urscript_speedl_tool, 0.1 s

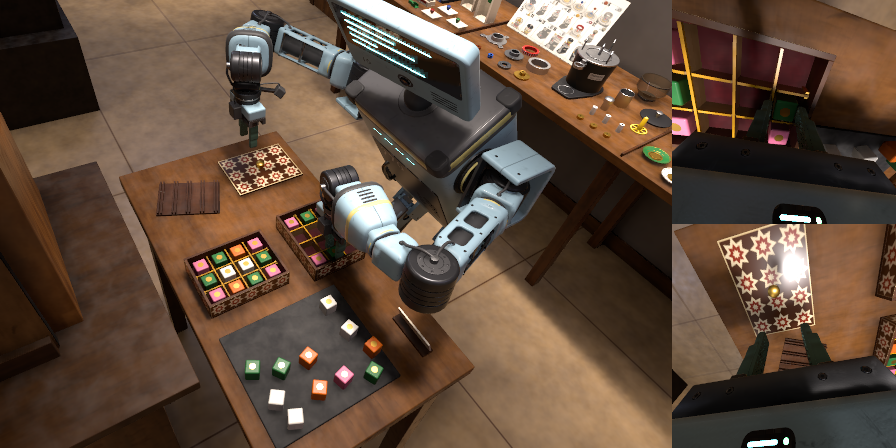R -147 820 1033, 0 100 0, 54 0 -84, 45. L 97 920 749, 5 100 -8, 54 -10 -83, 33. Base. Camera 968, 8 74 67, 99 -11 0

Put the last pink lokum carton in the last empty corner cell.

speedl(in_tool([0.000, 0.000, 0.000, 0.00, 0.00, 0.00]), a=5) # right
rq_move(150) # right
speedl(in_tool([-0.005, 0.020, -0.103, 0.00, 0.00, 0.00]), a=5) # left
rq_move(178) # left
set_base([0.000, 0.000, 0.00])
